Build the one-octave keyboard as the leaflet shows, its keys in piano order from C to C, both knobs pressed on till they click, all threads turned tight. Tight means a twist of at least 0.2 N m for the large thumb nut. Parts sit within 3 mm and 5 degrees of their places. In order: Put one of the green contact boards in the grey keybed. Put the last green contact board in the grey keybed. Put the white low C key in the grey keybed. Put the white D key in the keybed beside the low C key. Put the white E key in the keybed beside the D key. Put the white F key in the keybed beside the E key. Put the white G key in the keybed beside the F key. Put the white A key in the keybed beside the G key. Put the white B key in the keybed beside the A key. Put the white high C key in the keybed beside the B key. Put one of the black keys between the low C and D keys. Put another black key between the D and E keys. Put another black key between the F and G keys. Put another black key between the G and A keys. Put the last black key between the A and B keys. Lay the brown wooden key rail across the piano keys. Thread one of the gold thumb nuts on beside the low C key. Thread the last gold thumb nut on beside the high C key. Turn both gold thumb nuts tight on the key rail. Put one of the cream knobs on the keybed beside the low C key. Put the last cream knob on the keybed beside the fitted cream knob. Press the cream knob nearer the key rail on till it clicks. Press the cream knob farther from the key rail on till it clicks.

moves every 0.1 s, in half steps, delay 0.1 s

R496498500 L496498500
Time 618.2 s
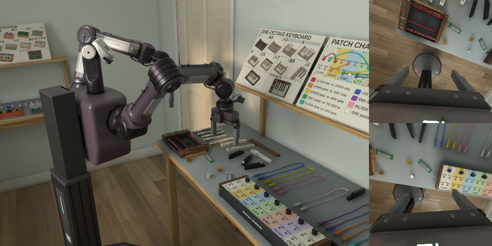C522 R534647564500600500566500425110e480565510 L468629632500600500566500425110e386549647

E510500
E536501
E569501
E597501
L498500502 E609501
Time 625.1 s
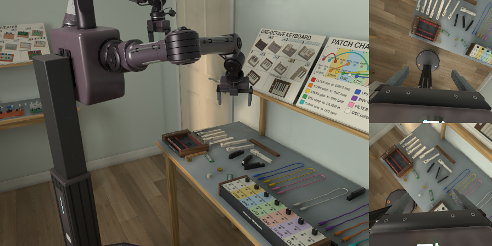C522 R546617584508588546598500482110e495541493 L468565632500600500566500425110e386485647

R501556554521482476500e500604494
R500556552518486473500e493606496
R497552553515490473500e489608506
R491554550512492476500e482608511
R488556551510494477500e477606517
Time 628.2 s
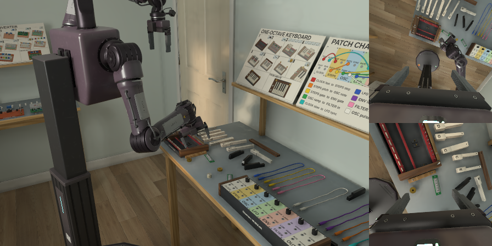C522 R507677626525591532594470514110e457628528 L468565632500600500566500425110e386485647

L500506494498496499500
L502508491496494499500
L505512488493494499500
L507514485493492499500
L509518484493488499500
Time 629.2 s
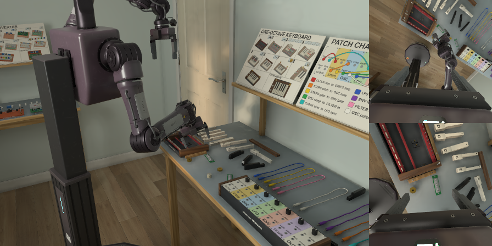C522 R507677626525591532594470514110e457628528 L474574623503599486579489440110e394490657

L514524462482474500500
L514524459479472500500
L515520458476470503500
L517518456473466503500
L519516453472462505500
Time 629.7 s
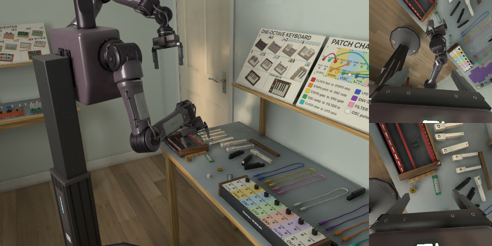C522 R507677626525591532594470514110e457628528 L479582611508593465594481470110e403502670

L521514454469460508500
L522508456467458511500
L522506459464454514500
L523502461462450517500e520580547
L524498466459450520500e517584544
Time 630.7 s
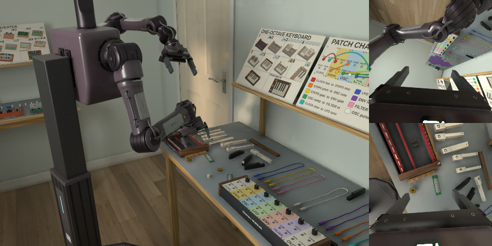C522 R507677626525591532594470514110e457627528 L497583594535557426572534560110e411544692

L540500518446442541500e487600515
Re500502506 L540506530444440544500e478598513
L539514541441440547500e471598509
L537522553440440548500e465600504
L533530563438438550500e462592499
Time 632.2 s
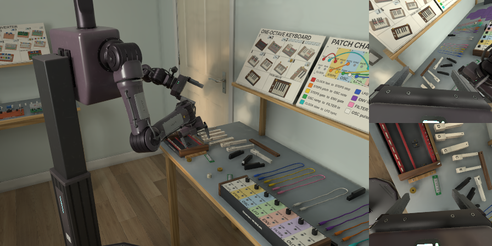C522 R507677626525591532594469514110e457628528 L509630654588546493474535410110e374611681

L414620606454410535500
L396620608469414536500
L380614605482420540500
L372598596489426541500
L372582585493428539500
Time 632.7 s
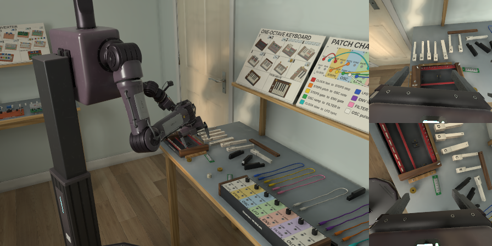C522 R507677626525591532594469514110e457628528 L483660680559574533538510408110e362617674

L379564570493428533500
L396544553487420521500
L429522534479410503500
L468506512474412491500
L497498497475422483500
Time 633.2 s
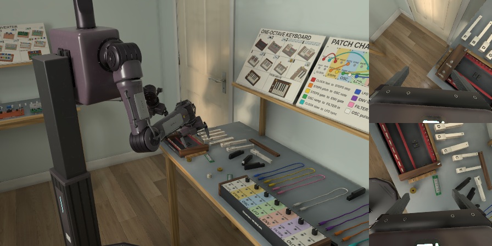C522 R507677626525591532594469514110e457628528 L455673695509589544593507465110e360624662

L506498490476432482500
L504502483476438485500
L500506479476442488500
L498506475477446490500
L498508472478452492500
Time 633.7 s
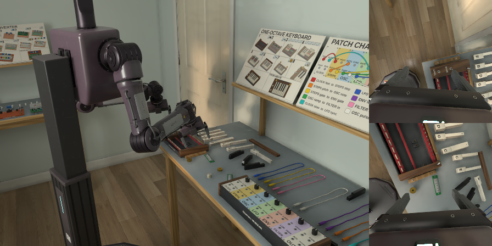C522 R507677626525591532594469514110e457628528 L456675691501596526598493520110e368628652

L498508472480458493500
L498508472480462496500e530502478
L499506473481468497500
L500504476484474497500
L497504479489478498500
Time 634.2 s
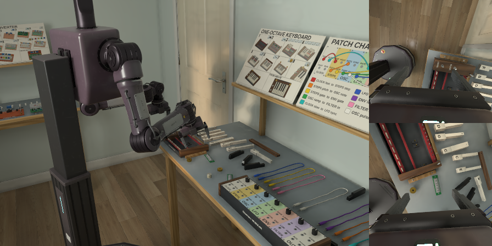C522 R507677626525591532594470514110e457628528 L456677683500600506582497557110e376630642

L499504483490482499500
L498502487493488499500
L498500493496494499500
hold
L498498499
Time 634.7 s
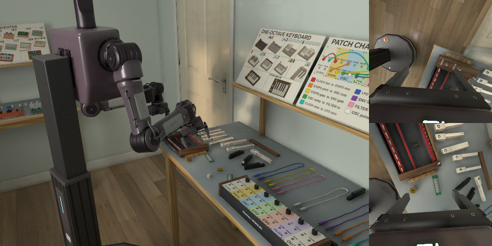C522 R507677626525591532594469514110e457628528 L456678681500600500576500565110e377630640

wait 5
L496498499
hold
hold
hold
B502499498
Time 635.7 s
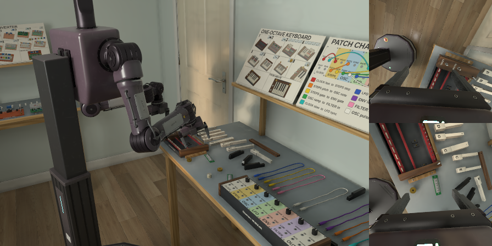C522 R507677626525591532594469514110e457628528 L456678680500600500576500565110e377630640

B509494491
B519486480
B530477469
B538471461
B543467456
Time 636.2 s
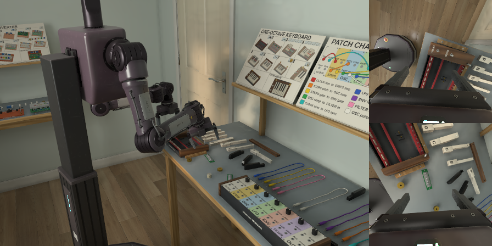C522 R522677619528591530595469507110e464628526 L474678677501600500580500560110e391630641

B543467455
B540468457
B535472462
B528479471
L493498501 B518487481
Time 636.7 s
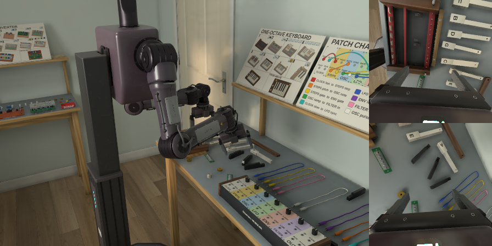C522 R558677596531591525595470491110e485628513 L521678661500600500589500545110e434630641

hold
hold
hold
hold
hold
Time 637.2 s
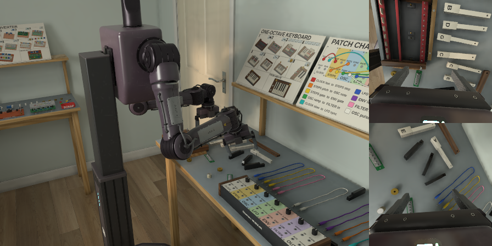C522 R558677595532591525595469490110e486628512 L522677660500600500590500544110e437630641

hold
hold
hold
hold
R496498500
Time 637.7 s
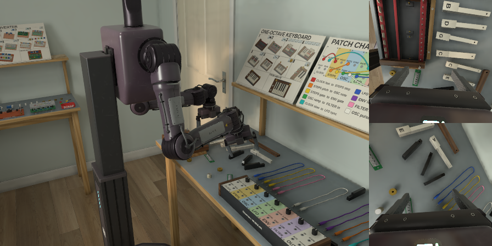C522 R560677594532591525595470490110e487628512 L524678660500600500590500544110e437630641

R498500499500500500460 L498498499500502500460
R494506495498500504460 L499500497500508500460
R484514488494500508460 L499502493500520500460
R470526479488502514460 L497506487500538500500
R459538466485502522460 L495508482500556500500
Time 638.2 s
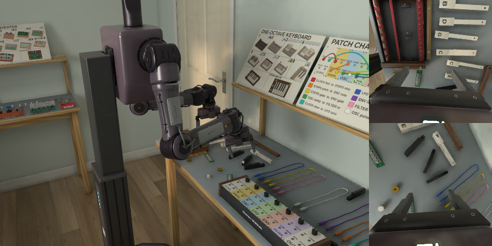C522 R557681592526594520596475491075e484629515 L524678659500600500596500529097e437630640

R444552455480502528468 L495510478500574500460
R438560449476504531500 L496510476501584498461
R446554456478504527500 L497510474502588496500
R459546466483502521500 L499508475504590493500
R476536481489502513500 L499508475504590493500
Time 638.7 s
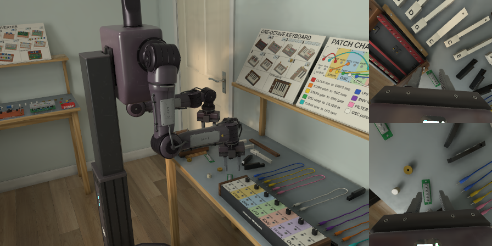C522 R543695580502600502600498491043e476631525 L523681652503600501587498451044e433631635

R490524493 L498510472503590495500
R497512496 L498512472504590497500
L495514473504588500500
L495516473503588504500
L495516473502590505500
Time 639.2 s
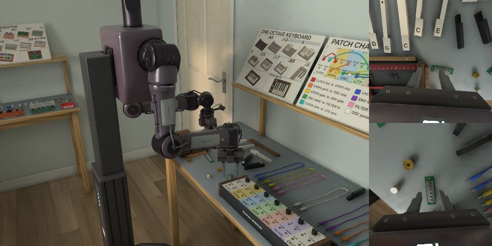C522 R542699579500600500600500490043e477631524 L523685645505600501528499404044e430631633

L495516473503590504500
L495518473503590504500
L494522475503590504500
L494522475501590503500
L495522473501588503500
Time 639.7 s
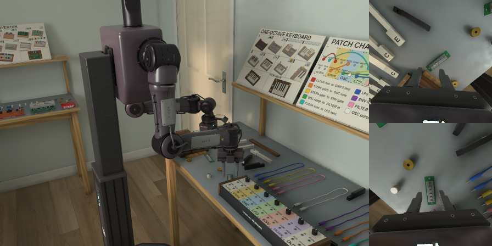C522 R542699579500600500600500490043e477631524 L522691637501600500437501423044e433631635

L497520474499584502500
L496518480500570500500
L496518485500554500500
L498520490500530500500
L498522495500512500500
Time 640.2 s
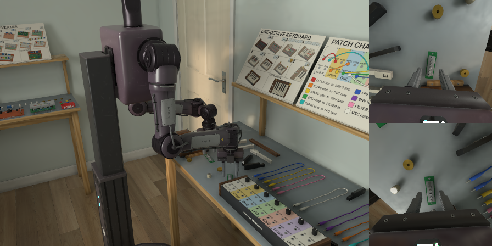C522 R542699579500600500600500490043e477631524 L522696632500600500405500470044e436630638

L498514499
hold
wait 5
R497498501
hold
hold
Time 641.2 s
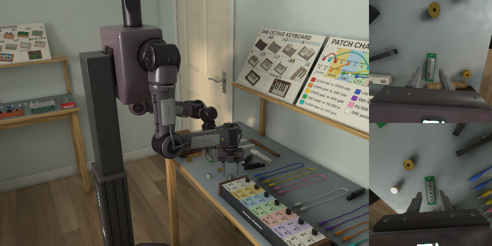C522 R542699579500600500600500490043e477631524 L522699632500600500404500472044e437630641

hold
R498506499 L497506501
R498512499500498500500 L497512501498498499500
R500516500 L499516502
R500518500 L500518500
R498516499 L498516499
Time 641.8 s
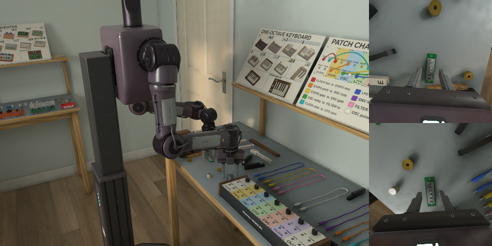C522 R542702579500600500600500491043e479630522 L522702632500600500404500471044e437630642

R498514499 L497512501
L497506501
L497506501
hold
hold
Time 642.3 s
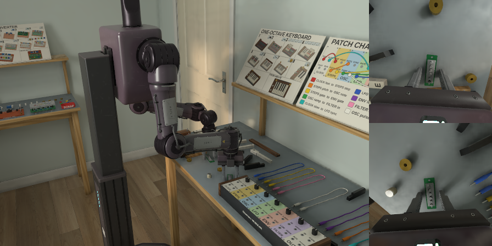C522 R542703579500600500600500491044e480630522 L522704632500600500404500471044e438629643

R498500499 L497500501
R498496499500500500460 L497496501500500500460
R498494499500500500460 L497494501500500500460
R496496500500500500460 L496496498501500498460
L496498498501500498460
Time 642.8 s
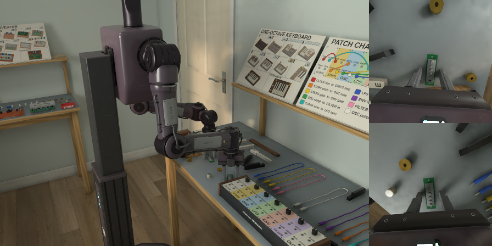C522 R542703579500600500600500491043e480630522 L522703632500600500404499471040e438630642

R496498498500500500466
hold
R500496500 L500496500
R499484502 L500484500
R497468501501500498500 L497468501
